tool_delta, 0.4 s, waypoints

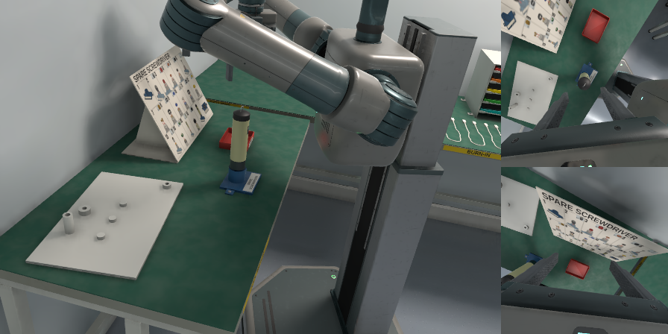R -171 375 1420, 0 100 0, -7 0 100, 128. L 17 367 1150, 0 100 0, 92 0 38, 80. Camera 701, 4 49 87, 100 -8 0

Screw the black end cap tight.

done
